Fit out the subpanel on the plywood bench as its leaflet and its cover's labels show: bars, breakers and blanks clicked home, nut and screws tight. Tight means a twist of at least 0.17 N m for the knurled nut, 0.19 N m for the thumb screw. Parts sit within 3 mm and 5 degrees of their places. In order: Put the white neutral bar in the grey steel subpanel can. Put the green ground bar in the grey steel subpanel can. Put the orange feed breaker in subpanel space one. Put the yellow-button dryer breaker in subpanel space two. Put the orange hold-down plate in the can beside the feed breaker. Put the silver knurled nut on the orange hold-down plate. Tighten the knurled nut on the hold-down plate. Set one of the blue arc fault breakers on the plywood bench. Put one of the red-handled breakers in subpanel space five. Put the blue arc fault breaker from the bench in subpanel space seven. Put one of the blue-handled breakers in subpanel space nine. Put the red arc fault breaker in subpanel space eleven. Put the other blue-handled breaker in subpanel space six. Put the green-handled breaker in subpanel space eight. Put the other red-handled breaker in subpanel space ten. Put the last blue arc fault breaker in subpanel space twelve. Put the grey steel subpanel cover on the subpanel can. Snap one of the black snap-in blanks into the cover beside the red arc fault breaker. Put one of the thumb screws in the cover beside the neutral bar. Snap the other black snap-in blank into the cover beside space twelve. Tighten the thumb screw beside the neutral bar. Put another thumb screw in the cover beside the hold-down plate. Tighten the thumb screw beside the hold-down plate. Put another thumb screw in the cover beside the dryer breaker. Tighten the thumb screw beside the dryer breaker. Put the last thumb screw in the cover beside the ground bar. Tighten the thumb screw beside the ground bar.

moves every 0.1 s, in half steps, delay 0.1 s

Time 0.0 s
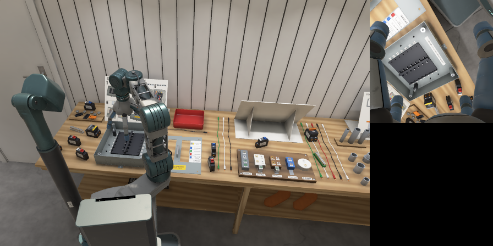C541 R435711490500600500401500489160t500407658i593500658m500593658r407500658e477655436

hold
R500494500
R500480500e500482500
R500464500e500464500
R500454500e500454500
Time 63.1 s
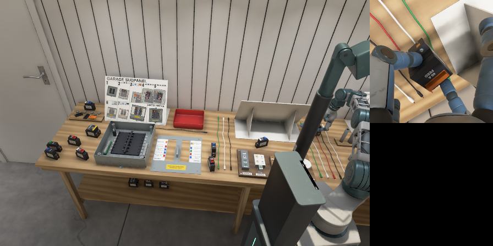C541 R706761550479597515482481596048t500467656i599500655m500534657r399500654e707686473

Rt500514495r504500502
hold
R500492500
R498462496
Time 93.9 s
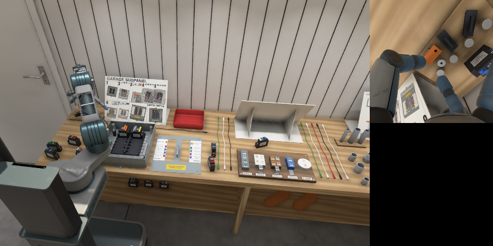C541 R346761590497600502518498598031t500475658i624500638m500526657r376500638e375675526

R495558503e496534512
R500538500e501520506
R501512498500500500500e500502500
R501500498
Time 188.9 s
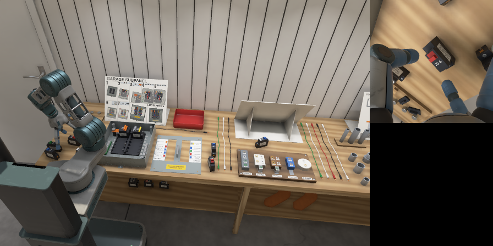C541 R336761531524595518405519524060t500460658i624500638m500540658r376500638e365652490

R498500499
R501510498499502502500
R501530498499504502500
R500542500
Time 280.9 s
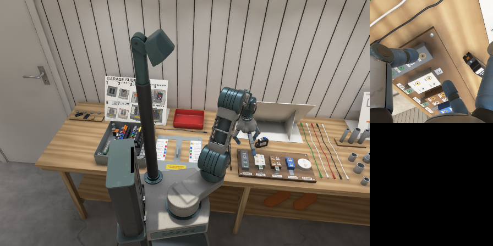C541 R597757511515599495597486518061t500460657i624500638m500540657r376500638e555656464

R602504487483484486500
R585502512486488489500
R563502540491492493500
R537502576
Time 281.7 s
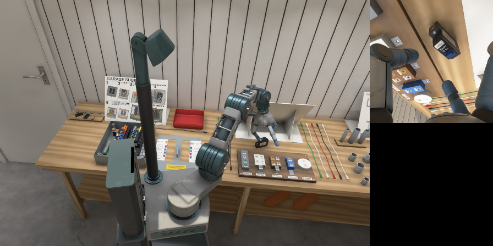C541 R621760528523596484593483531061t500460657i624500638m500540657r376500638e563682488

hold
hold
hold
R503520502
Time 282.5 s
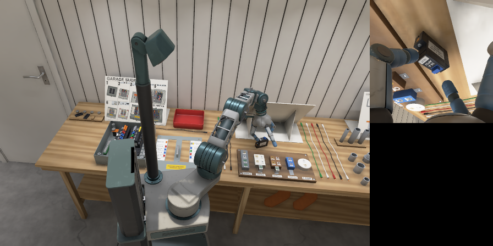C541 R622768531525596484593481531061t500460657i624500638m500540657r376500638e564687491

R500526500
R501518498
hold
R500500500
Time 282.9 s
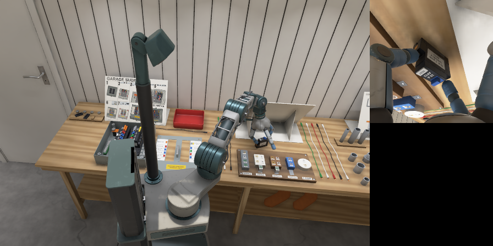C541 R622773531525596484593481531061t500460657i624500638m500540657r376500638e564688491

Rt500506500
Rt500502500m500498500
Rt500506498i498500501m500489497r503500503
Rt500511495i495500504m500479493r507500506
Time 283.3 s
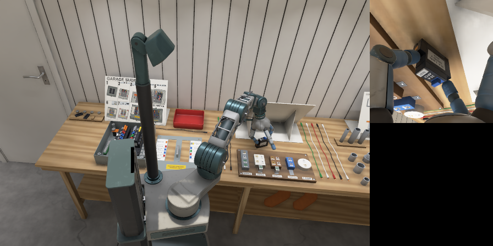C541 R622773531525596485593481531056t500463657i623500639m500538657r376500638e564688491

Rt500515495i493500506m500476492
Rt500513496i493500505m500479492r507500505
Rt500513496i493500505m500478491r507500505
Rt500513496i493500505m500476490r507500505
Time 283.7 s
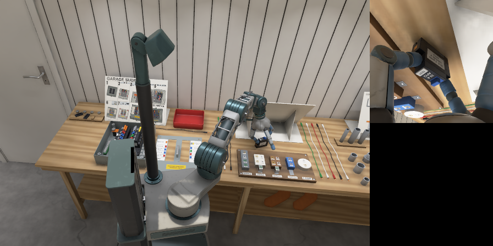C541 R622773531525596485593481531047t500467656i615500645m500534656r385500645e564688491

R500500500i493500505r507500505
R500494500i493500505r507500505
R500488500i493500504m500475490r507500504
R500476500i493500504r507500504
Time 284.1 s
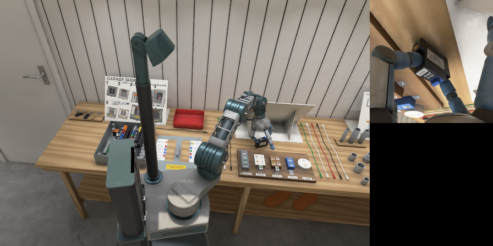C541 R622772531525596484593481531047t500468656i607500651m500534657r393500651e564688491

R500464500i492500504r507500504
R500448500i493500504m500475489r507500503
R498442499
R498462499
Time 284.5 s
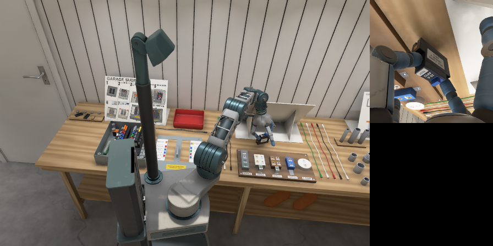C541 R622762531525596485593481531047t500467656i599500655m500534657r401500655e562685491

hold
hold
R498500499
R497494498
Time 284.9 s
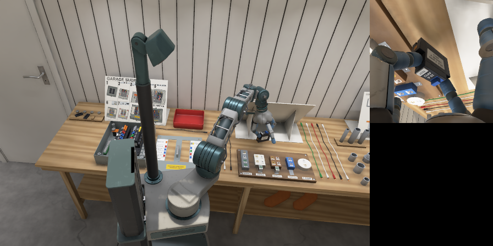C541 R622760531525596485593481531047t500467656i598500656m500534657r402500655e562686491

R486472486
R474446474
R468432467
R468434469
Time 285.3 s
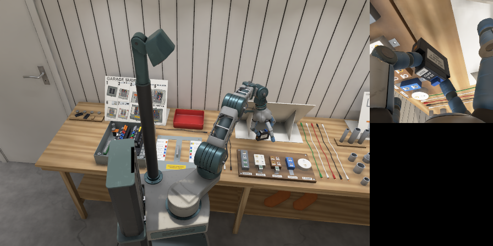C541 R618751527525596485593480531047t500467656i598500656m500534657r402500655e559674485

R479444481
R492454491
R498476499
R498494499
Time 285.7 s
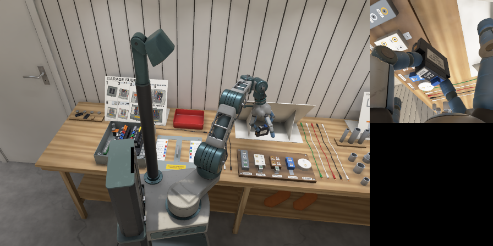C541 R615742525525596485593481531047t500467656i598500656m500534657r402500655e556670484

R500500497
hold
hold
B493500504
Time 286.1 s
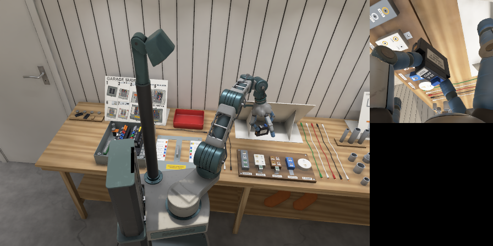C541 R615742525525596485593481531047t500467656i598500656m500534657r402500655e556670484

B479500513
B465499522
R490494503 B454499530
B447498534
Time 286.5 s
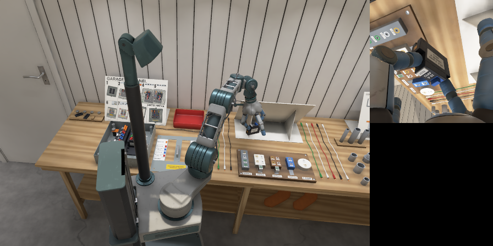C541 R594742530525596486591481537047t500467656i598500656m500534657r402500655e537670486

B443498536
R497498500 B443498535
R498498499 B447499531
B456499527
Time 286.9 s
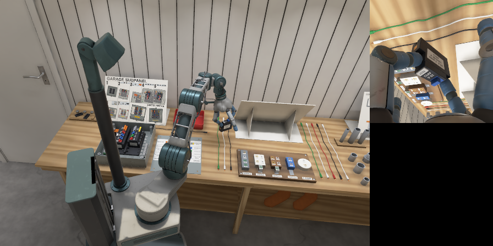C541 R555742535527596489587481546047t500467656i598500656m500534657r402500655e504671485

B467499520
B481500511
R506502499
Rt500512496i499500500m500474488r501500501
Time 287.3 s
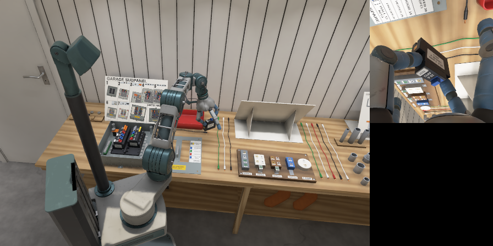C541 R541741536528596490585481549047t500467656i598500656m500534657r402500655e492670484

hold
hold
hold
hold
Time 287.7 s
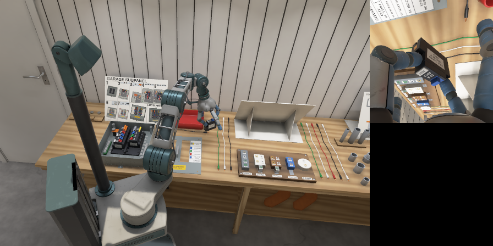C541 R542742536527596490585481549047t500467656i597500656m500534657r403500656e492671484

hold
hold
R458498492497474508500
R414500485493446515500
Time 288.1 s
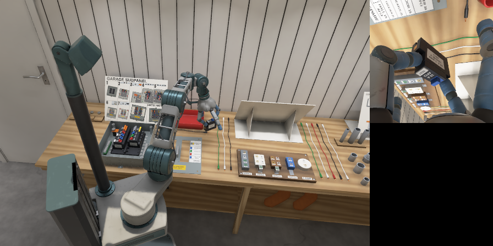C541 R539742535526596491581483555047t500467656i597500656m500534657r403500656e492668481

R395498478493434518500
R394500479495434519500
R397502482496434517500
R395500481498432516500
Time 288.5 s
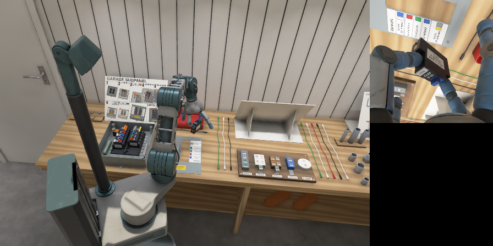C541 R517742531518598497547494588047t500467656i597500656m500534657r403500656e488656468

R395498481499432514500
R397500482499432514500
R397500482502432514500
R395500481503432512500
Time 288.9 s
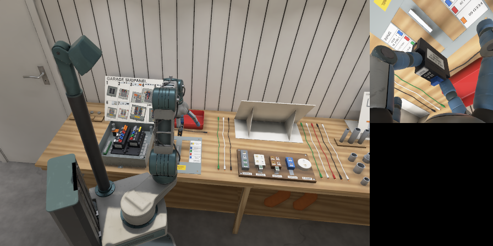C541 R494743528509600504499496600047t500467656i597500656m500534657r403500656e484651458

R395500481504432511500
R397502482505432509500
R397502482508432509500
R394500482509434507500
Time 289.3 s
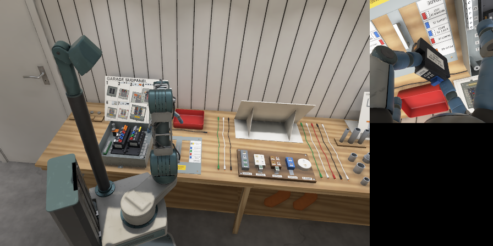C541 R472743524499599510451490587047t500467656i597500656m500534657r403500656e480649452

R395500481511434506500
R397500482512434504500
R398500483515434504500
R400502481516434502500
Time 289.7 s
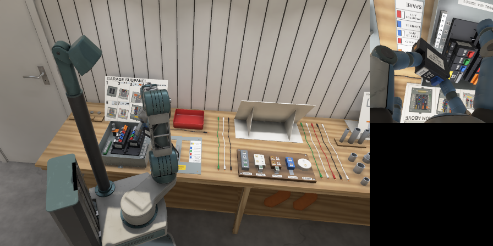C541 R449744520490598517416482552047t500467656i597500656m500534657r403500656e477647448

R405504481517434501500
R416508484518440499500
R438522489513458500500
R459538493507480501500
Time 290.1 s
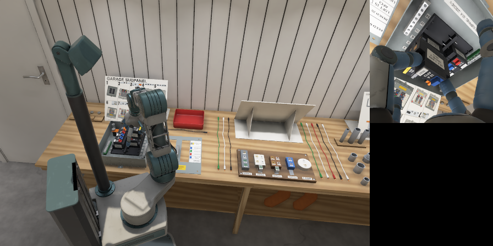C541 R431746517482596522403479511047t500467656i597500656m500534657r403500656e473647448

R480554497502494501500
R494562498
R501564498
R503558500
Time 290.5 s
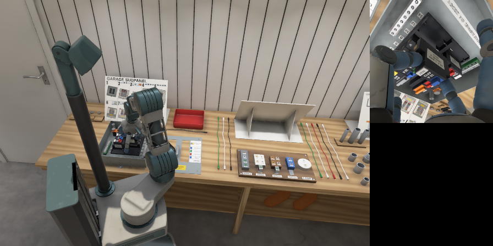C541 R428759517481596522403479507047t500467656i597500656m500534657r403500656e468650455

R503536500
hold
hold
hold
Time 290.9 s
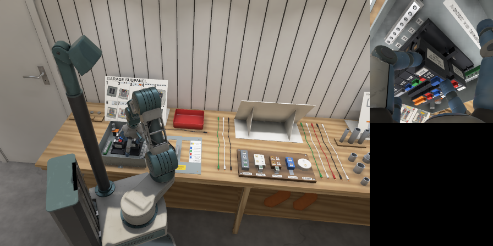C541 R429764517481596522403479508047t500467656i597500656m500534657r403500656e467651457

R500500500t500512496m500473487
R500502503
R501504506
R499506507
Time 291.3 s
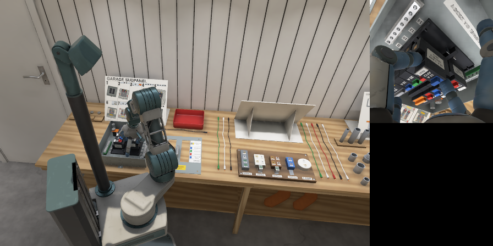C541 R429764517481596522403479508047t500467656i597500656m500533657r403500656e467652458

R499508504
R499508502
R500508500
R501510498
